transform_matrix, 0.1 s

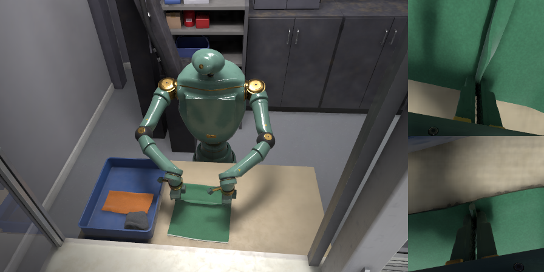R 574 -140 26, -2 1 -100, -100 1 2, 4. L 592 110 28, 0 -1 -100, -100 1 0, 4. Base. Camera 1467 130 1334, -72 -10 -68, -9 99 -4
right matrix: -0.012 -1.000 -0.017 0.574 -1.000 0.012 0.007 -0.140 -0.007 0.017 -1.000 0.026; gripper: 0.004
left matrix: -0.015 -1.000 0.001 0.592 -1.000 0.015 -0.009 0.110 0.009 -0.001 -1.000 0.028; gripper: 0.004
base: 0.000 0.000 0.000

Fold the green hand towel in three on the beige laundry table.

right matrix: -0.012 -1.000 -0.009 0.574 -1.000 0.011 0.006 -0.141 -0.006 0.010 -1.000 0.024; gripper: 0.002
left matrix: -0.014 -1.000 0.011 0.593 -1.000 0.014 -0.007 0.110 0.007 -0.012 -1.000 0.026; gripper: 0.003
